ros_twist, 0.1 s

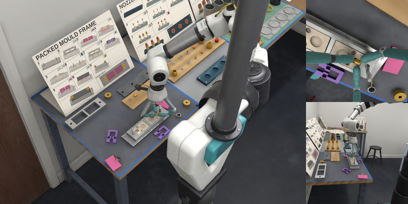R 413 -245 808, 0 2 -100, -4 -100 -2, 17, tips 0 -14 167, 12 7 167, -14 7 168. Base. Camera -283 517 2182, 43 -46 -78, -72 -69 1

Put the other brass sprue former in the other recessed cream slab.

twist: {linear: {x: 0.000, y: 0.000, z: 0.031}, angular: {x: 0.00, y: 0.00, z: 0.00}}
gripper: {position: 0.017}
thumb: {thumb_x: 0.000, thumb_y: 0.000, thumb_z: 0.000}
index: {index_x: 0.000, index_y: 0.000, index_z: 0.000}
middle: {middle_x: -0.003, middle_y: 0.003, middle_z: -0.010}
cmd_vel: {linear: {x: 0.000, y: 0.000}, angular: {z: 0.00}}
